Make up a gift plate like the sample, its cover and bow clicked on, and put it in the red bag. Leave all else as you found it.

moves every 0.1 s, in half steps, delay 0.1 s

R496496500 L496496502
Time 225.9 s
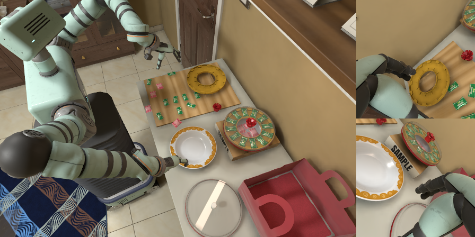C557 R486696317500600500590500544081t513490603i518589604m503590605e421597290 L482663422500600500410500456081t513510603i518411604m503410605e418613474

R500496504500500498500
R512496514504500494500
R533496529508498486500 L498498500
R551496545509498478500e529548459
R564494558509502476500e539566453
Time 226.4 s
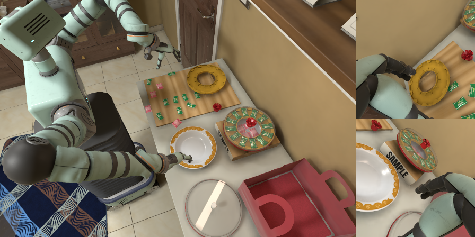C557 R490696321505600503589494544081t513490603i518589604m503590605e423600287 L482662423500600500410500456081t513510603i518411604m503410605e418613474

R566496572509502478500e553582453
R556500585506500486500e565594458
R541502595500496496500e575600472 L496496502
R519504606494488506500
R495504612490478512500
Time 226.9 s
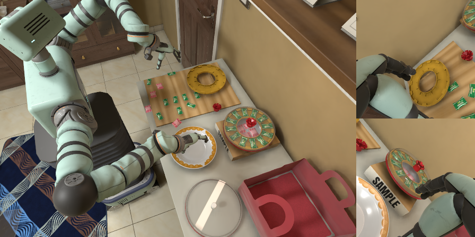C557 R508697344518598508587480545081t513490603i518589604m503590605e438622277 L482662422500600500410500456081t513510603i518411604m503410605e418613474

R473502609488470516500
R461496595488466518500
R460492575490468516500
R467492551494474512500
R479494527498486506500
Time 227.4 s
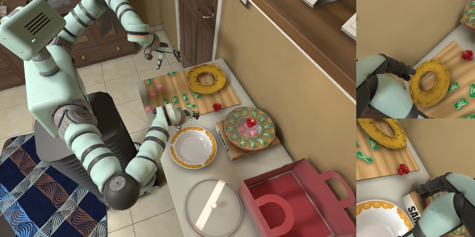C557 R500697369502600501572498569081t513490603i518589604m503590605e458642283 L482663423500600500410500456081t513510603i518411604m503410605e418613474

hold
hold
R498498500500500500500
hold
hold
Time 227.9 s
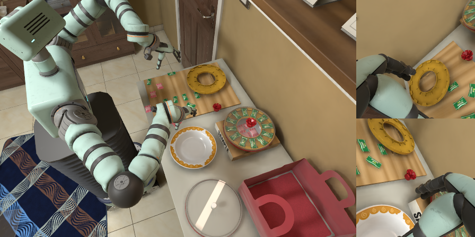C557 R498697371500600500570500572081t513490603i518589604m503590605e460643284 L482662422500600500410500456081t513510603i518411604m503410605e418613474

hold
L496496504 B500499500
L494496506 B500498500
R496496500 L494498504 B500497500
L494498506 B500497500
L494498508 B499496500
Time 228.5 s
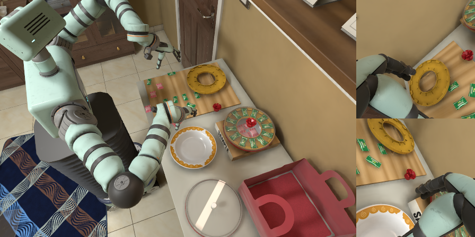C557 R499697371500600500570500572081t513490603i518589604m503590605e460643284 L482662423500600500410500456081t513510603i518411604m503410605e418613474

L494498510 B499495500
L492496510 B500495500
L492496510 B500495500
L494498512 B499494500
L492498514 B499493500
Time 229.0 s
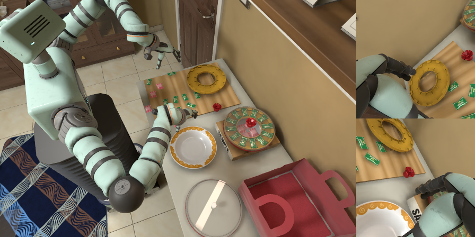C557 R500697368500600500570500572081t513490603i518589604m503590605e461643281 L482662423500600500410500456081t513510603i518411604m503410605e418613474

L490496514 B500492500
L490496516 B500492500
L490498518 B499492500
L490498518 B499491500
L489496520 B499490500
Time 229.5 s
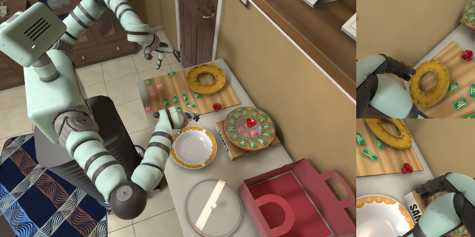C557 R501697364500600500570500572081t513490603i518589604m503590605e462643277 L482662423500600500410500456081t513510603i518411604m503410605e417613474

L488496518 B499490500
L489498520 B499489500
L489498522 B499489500
L489496522 B499488500
L489496524 B499488500
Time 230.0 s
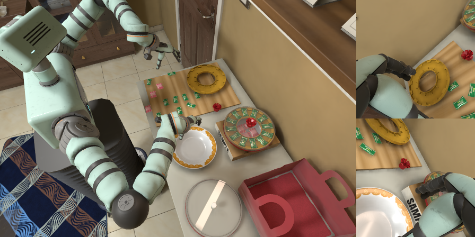C557 R503697359500600500570500572081t513490603i518589604m503590605e465643272 L482663423500600500410500456081t513510603i518411604m503410605e416613473

L489498524 B499487500
L487498524 B499487500
L487496526 B499487500
L487498526 B499486499
L487498528 B499485499
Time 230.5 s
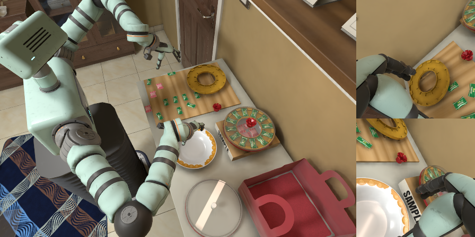C557 R506697352500600500570500572081t513490603i518589604m503590605e467643265 L482662423500600500410500456081t513510603i518411604m503410605e414613472

L487496528 B499485500
L487496528 B499485500
L485498528 B499485500
L485498530e483512522 B499485500
L485496530 B499484500
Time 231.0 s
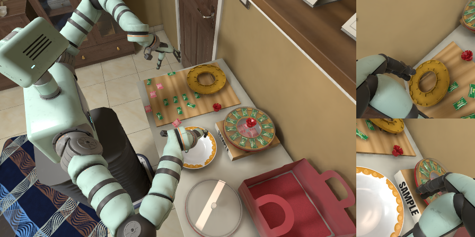C557 R509697344500600500570500572081t513490603i518589604m503590605e470643257 L482662422500600500410500456081t513510603i518411604m503410605e412614469

L485496530 B499484500
L487498530 B499484500
L485498530 B499484500
L485496530 B499483500
L485496532 B498483500
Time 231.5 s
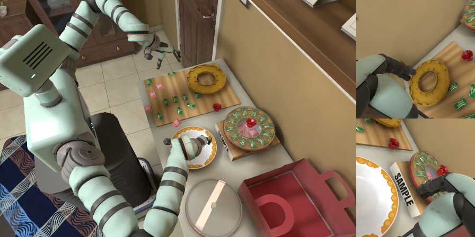C557 R512697336500600500570500572081t513490603i518589604m503590605e474643249 L482663423500600500410500456081t513510603i518411604m503410605e409616467

L485498532 B498483500
L483498530 B499483500
L485498532 B499483500
L487498534 B499483500
L485496532 B499483500
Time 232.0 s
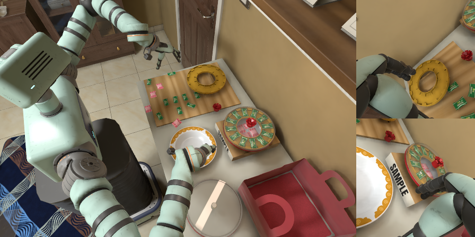C557 R516697327500600500570500572081t513490603i518589604m503590605e477643240 L482662422500600500410500456081t513510603i518411604m503410605e405617463

L485496530 B499483500
L485498532 B498483500
L485498532 B498483500
L483496530 B499483500
L485496530 B499483500
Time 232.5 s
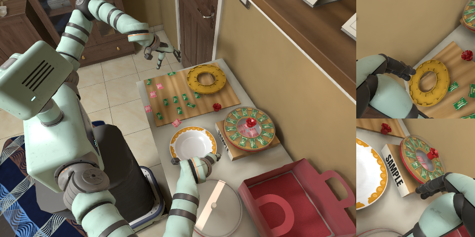C557 R519697318500600500570500572081t513490603i518589604m503590605e480643231 L482663423500600500410500456081t513510603i518411604m503410605e401618458

L487498532 B499483500
L487498530 B499484500
L485498530 B499484500
L485498530 B498484500
L485496528 B498484500
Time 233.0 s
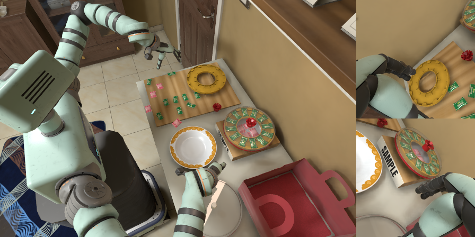C557 R523697309500600500570500572081t513490603i518589604m503590605e484643222 L482663423500600500410500456081t513510603i518411604m503410605e397620452

L485496528 B499484500
L487498528 B499485500
L489498528 B499485500
L487498528 B499485499
L487498526 B499486500
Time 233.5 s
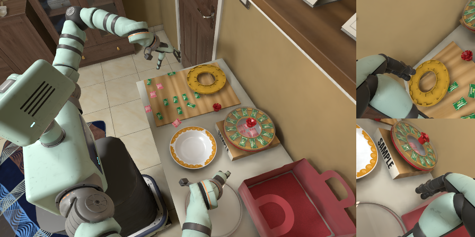C557 R526697301500600500570500572081t513490603i518589604m503590605e487643214 L482662422500600500410500456081t513510603i518411604m503410605e394621445

L487496524 B499486500
L487496524 B499486500
L487498524 B499487500
L489498524 B499487500
L489498524 B499488500
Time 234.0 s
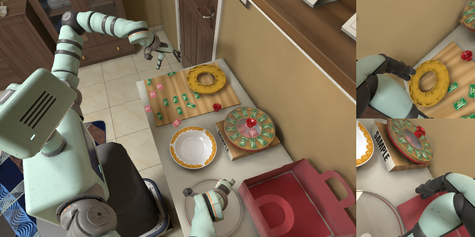C557 R529697294500600500570500572081t513490603i518589604m503590605e490643207 L482662422500600500410500456081t513510603i518411604m503410605e391622439

L489496522 B499488500
L489496520 B499489500
L490498518 B499489500
L490498518 B499490500
L490498518 B499490500
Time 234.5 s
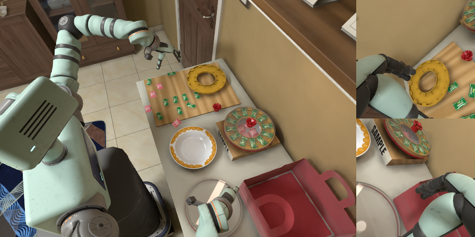C557 R531697288500600500570500572081t513490603i518589604m503590605e492643201 L482662422500600500410500456081t513510603i518411604m503410605e390623433

L490498518 B499490500
L490498516 B499491500
L492496512 B500492500
L492496514 B500493500
L492498514 B499493500
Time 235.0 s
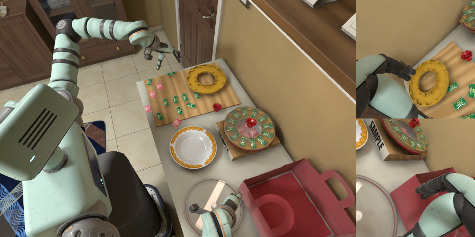C557 R533697283500600500570500572081t513490603i518589604m503590605e494643196 L482662422500600500410500456081t513510603i518411604m503410605e389624428

L492498512 B499493500
L492496510 B500494500
L494496508 B500495500
L494498508 B500496500
L494498508 B500496500
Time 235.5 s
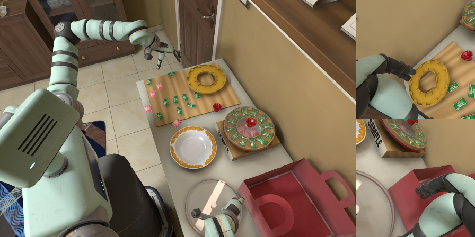C557 R534697279500600500570500572081t513490603i518589604m503590605e496643192 L482662422500600500410500456081t513510603i518411604m503410605e388624425

L494498506 B499497500
L496498504 B499497500
hold
L496496500 B500499500
L498498502
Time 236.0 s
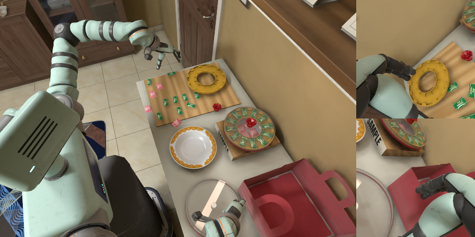C557 R535697278500600500570500572081t513490603i518589604m503590605e496643191 L482662422500600500410500456081t513510603i518411604m503410605e388624423

hold
hold
hold
L496496498
hold
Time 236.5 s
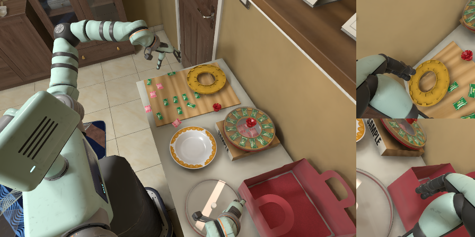C557 R535697278500600500570500572081t513490603i518589604m503590605e496643191 L482663422500600500410500456081t513510603i518411604m503410605e388624423

hold
hold
L498498498
L502500492494498498500
L509506478482496494500
L519512463470494491500
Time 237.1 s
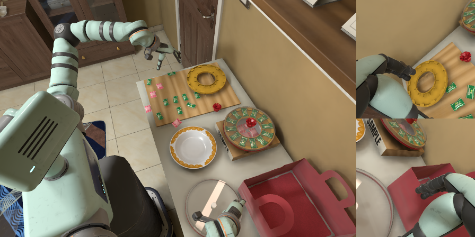C557 R535697278500600500570500572081t513490603i518589604m503590605e496643191 L483663421501600496410499456081t513510603i518411604m503410605e388625423

L525514451458490487500
L530514437446484485500
L536510427432478484500
L540504421416472484500
L544494421400466489500
